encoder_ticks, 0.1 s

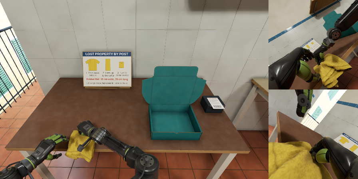R joints 77 30 -91 83 63 -15 18, 611 18 817, 31 38 -87, 56 66 49, 0, tips 14 50 121, 22 52 126, 3 48 125, -13 47 122, -28 49 109. L joints 53 48 -69 136 -2 -60 69, 466 56 894, 59 -29 -75, -68 32 -66, 60, tips 14 -9 124, 21 -84 125, 4 -85 126, -13 -85 121, -28 -87 109. Torso joints 295. Base. Camera 47 -317 1572, 80 1 -60, 1 -100 -1
2922,2385,1008,2993,2768,1877,2250,0,14,50,121,22,52,126,3,48,125,-13,47,122,-28,49,109,2649,2593,1262,3599,2027,1366,2838,60,14,-9,124,21,-84,125,4,-85,126,-13,-85,121,-28,-87,109,295,0,0,2048

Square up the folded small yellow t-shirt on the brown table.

2957,2361,946,2939,2881,1917,2175,0,21,84,98,19,26,112,5,37,118,-13,47,122,-28,49,109,2649,2594,1262,3598,2028,1368,2838,61,15,-9,124,21,-84,125,4,-85,126,-13,-85,121,-28,-87,109,294,-13,1,2048
